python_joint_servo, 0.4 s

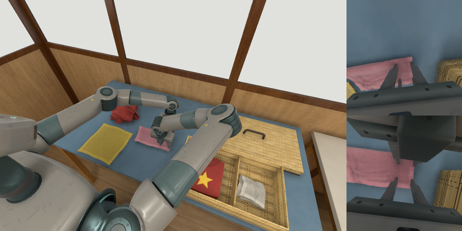R joints 102 25 -127 116 -107 56 -87, 559 -113 806, 19 1 -98, 5 -100 0, 44. L joints 86 -6 -106 56 105 -80 -118, 631 -109 806, -19 -1 -98, 5 -100 0, 44. Torso joints 670. Base. Camera 63 -366 1658, 64 26 -72, 38 -93 1
right.servo_j([1.782, 0.430, -2.217, 2.019, -1.867, 0.984, -1.516])
right.gripper.move(0.044)
left.servo_j([1.503, -0.098, -1.848, 0.979, 1.841, -1.392, -2.055])
left.gripper.move(0.044)
torso.move(0.670)
base.move(0.000, 0.000, 0.000)

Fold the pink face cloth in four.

right.servo_j([1.761, 0.423, -2.221, 2.006, -1.887, 0.978, -1.509])
left.servo_j([1.485, -0.105, -1.850, 0.955, 1.831, -1.388, -2.070])
